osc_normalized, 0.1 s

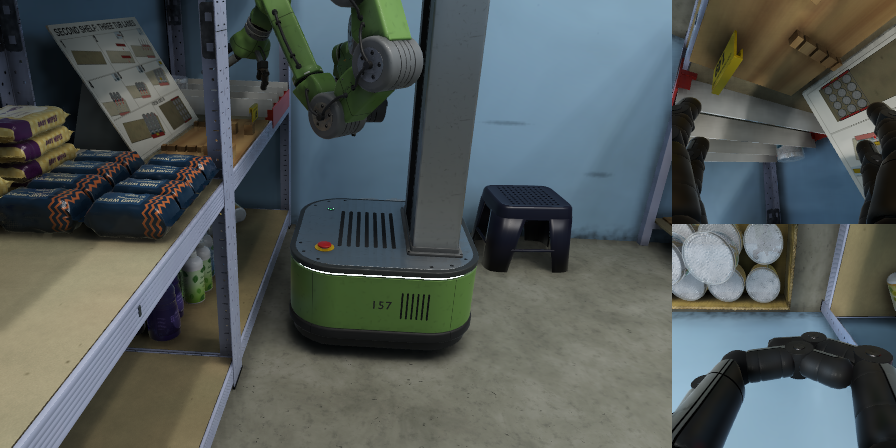R 146 -435 399, 10 -18 -98, 99 7 9, 0, tips 18 27 96, 18 -2 121, -18 54 147, -18 -55 147. L 392 -84 610, 46 -43 -78, 79 59 13, 126, tips 18 74 147, 18 -74 147, -18 -74 147, -18 74 147. Base. Camera 67 1320 817, 4 -92 -39, -100 -5 3

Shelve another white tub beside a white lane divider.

[-0.096, 0.043, -0.157, 0.046, 0.011, -0.144, 1.00, 0.000, 0.000, 0.000, 0.000, 0.000, 0.000, 0.000, 0.000, 0.000, 0.000, 0.000, 0.000, 0.000, 0.000, 0.000, 0.000, 0.000, 0.000, -1.00, 0.000, 0.000, 0.000, 0.000, 0.000, 0.000, 0.000, 0.000, 0.000, 0.000, 0.000, 0.000, 0.000, 0.000, 0.000]
